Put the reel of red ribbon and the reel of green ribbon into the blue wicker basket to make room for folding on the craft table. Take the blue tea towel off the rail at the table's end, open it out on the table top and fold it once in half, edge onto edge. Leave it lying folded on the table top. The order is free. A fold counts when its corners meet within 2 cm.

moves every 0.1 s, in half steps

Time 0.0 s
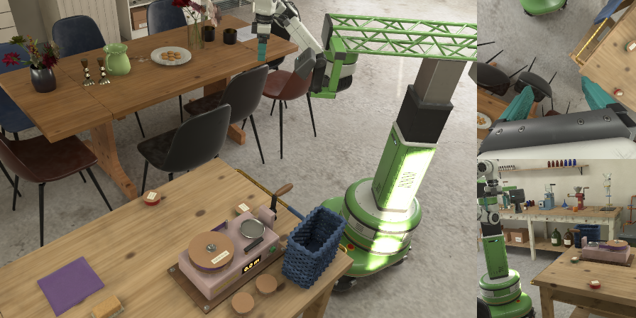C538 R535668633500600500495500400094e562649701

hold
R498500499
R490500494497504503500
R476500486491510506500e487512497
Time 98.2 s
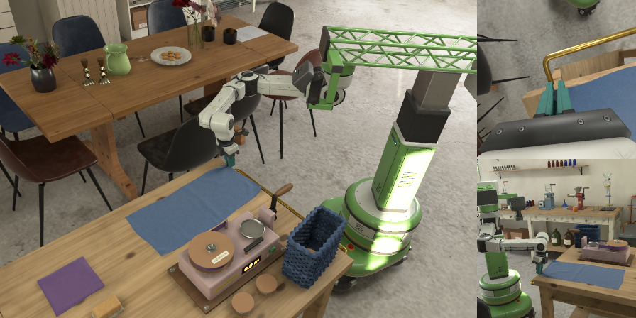C538 R509772585517598512559500419009e525713657

hold
R500502500500500500497
hold
hold
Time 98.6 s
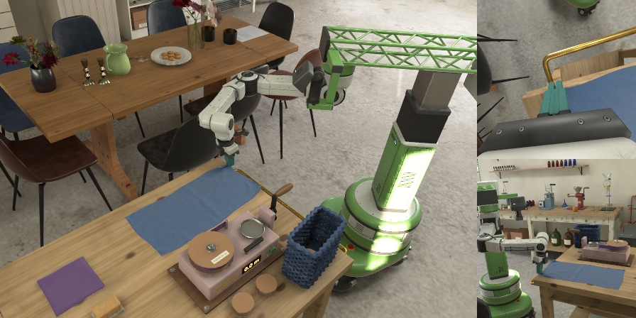C538 R509772585517598512559500419002e525713657

hold
hold
R506496517502500500506
R513488536502502501500
R521484557499510504500
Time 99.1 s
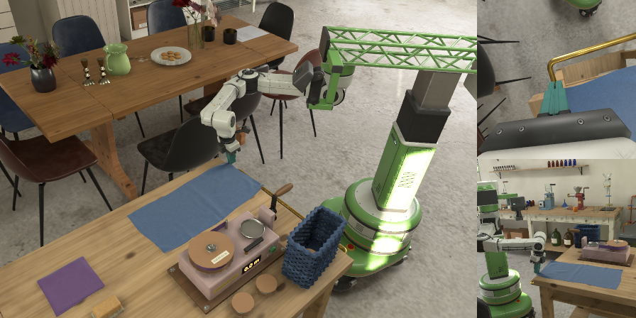C538 R511771590516598512558501418002e525712660

R527482567498518507500
R531482575498522507500
R530484571498522509500
R523490558500518506500
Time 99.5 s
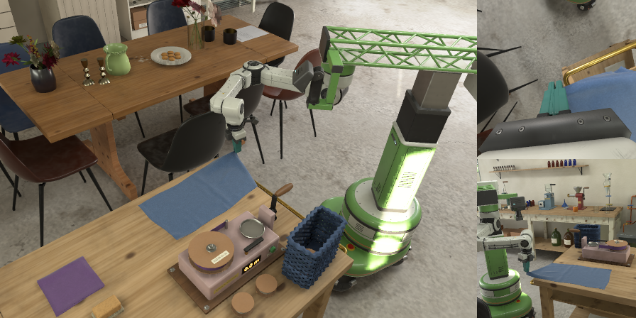C538 R517767606511599508544502410002e531711678

R516492539501514504500
R509496520
R504498507500502500500
hold
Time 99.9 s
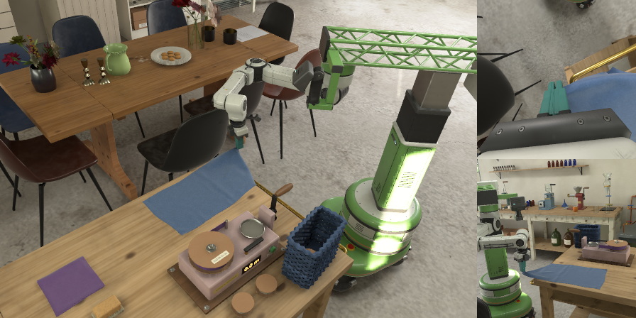C538 R518767609511599508540503409002e534710684

hold
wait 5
R500490492499506502500
R498478484497514505500
R497466474495524505500
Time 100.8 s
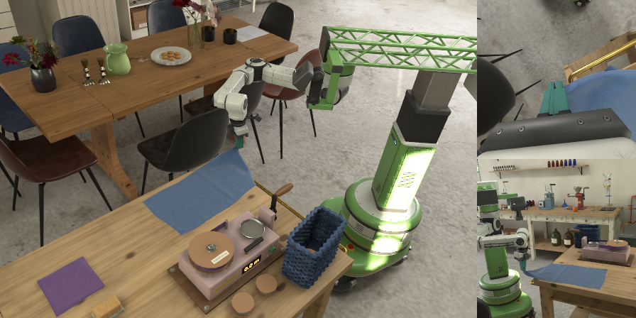C538 R518765608509599506536503407002e534709684

R496458468494530508500
R497452464492532510500
R496448462490534511500
R494448460490536509500
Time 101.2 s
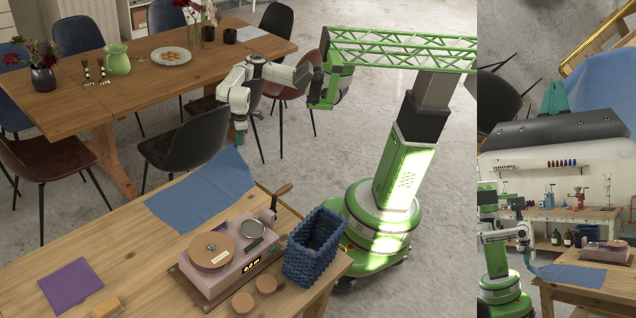C538 R517755600503600499513499401002e533704681

R495448462492536508500
R495448462492536510500
R495450462492536510500
R496454460492536510500
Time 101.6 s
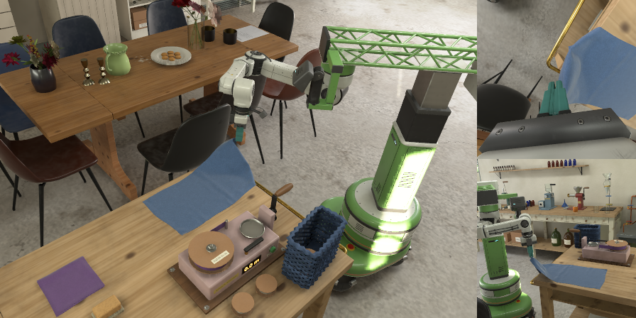C538 R516744592495600494486493401002e531697677

R497458457492536508500e490476468
R497470449489534507500
R500484442484534504500
R503492437484534504500
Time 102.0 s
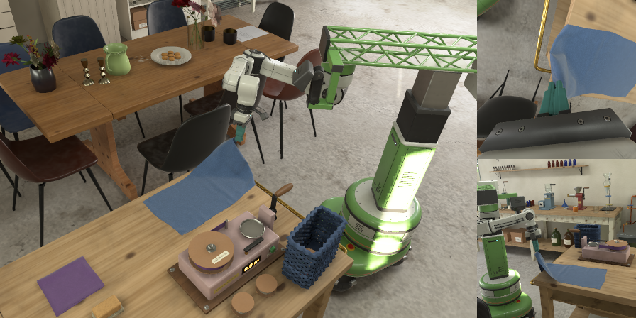C538 R516737581488599488462484409002e529693670

R502496435484534502500
R502498435482534502500
R500500436483534504500
R502498435484534504500
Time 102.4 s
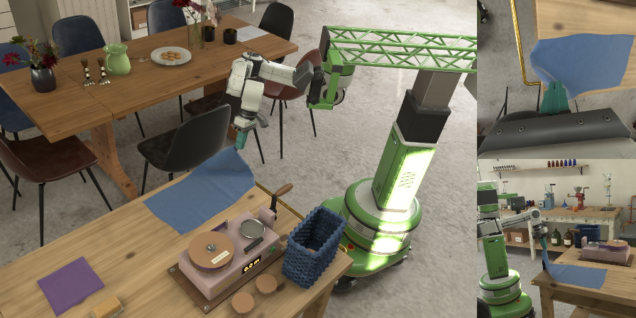C538 R516737569483597481443474422002e526693661

R502498435484534502500
R502496435482534502500
R502496435483534504500
R502498435484534504500e494498444
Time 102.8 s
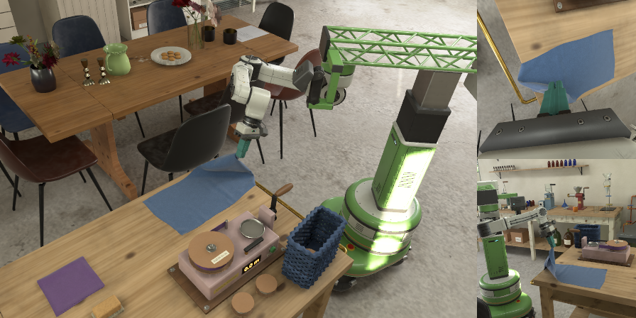C538 R516736553474593474424464445002e525692650

R500498436484534502500e494504446
R499496438484534502500
R495494441482534502500
R484492446482532502500
